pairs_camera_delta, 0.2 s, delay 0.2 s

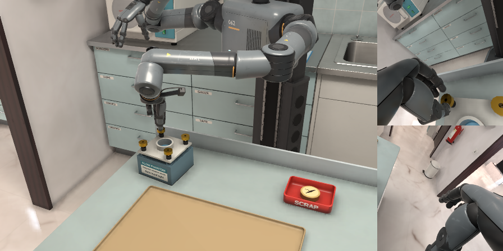R -203 -313 1363, 3 87 48, -78 32 -53, 96, tips 17 -13 122, 29 106 123, 6 107 125, -18 107 121. L -91 -7 1199, 4 87 49, 7 49 -87, 21, tips 17 -29 123, 25 -66 124, 6 -66 125, -14 -42 56. Base. Camera 1570, -3 -87 -49

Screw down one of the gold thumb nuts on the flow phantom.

R: position x=+1 y=+0 z=+0 thumb thumb_x=+0 thumb_y=+0 thumb_z=+0 | L: position x=+27 y=-6 z=-20 rotation rx=-1.7 ry=-34.7 rz=-19.5 grip=+16 thumb thumb_x=+0 thumb_y=+7 thumb_z=+0 index index_x=+1 index_y=-7 index_z=+0 middle middle_x=+0 middle_y=-6 middle_z=-1 ring ring_x=+0 ring_y=+2 ring_z=+7
